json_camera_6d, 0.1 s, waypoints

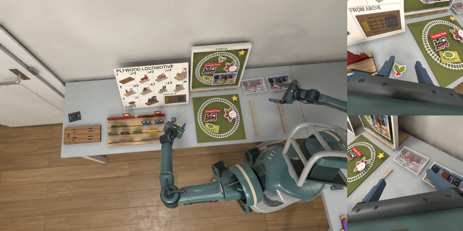R 617 -141 1375, -57 -18 80, 56 -80 22, 110. L 34 45 1373, 34 -39 86, 88 45 -14, 55. Base. Camera 1398, -1 -29 -96
{"right": {"position": [0.617, -0.141, 1.375], "rotation": [-0.597, -0.579, -0.555, 0.563, -0.795, 0.224], "gripper": 0.110}, "left": {"position": [0.034, 0.045, 1.373], "rotation": [0.336, -0.802, -0.494, 0.880, 0.454, -0.140], "gripper": 0.055}, "base": [0.000, 0.000, 0.000]}

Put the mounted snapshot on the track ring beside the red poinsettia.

{"right": {"position": [0.617, -0.141, 1.375], "rotation": [-0.597, -0.579, -0.555, 0.563, -0.795, 0.224], "gripper": 0.110}, "left": {"position": [0.035, 0.045, 1.374], "rotation": [0.336, -0.802, -0.493, 0.880, 0.455, -0.140], "gripper": 0.055}, "base": [0.002, 0.027, -0.021]}
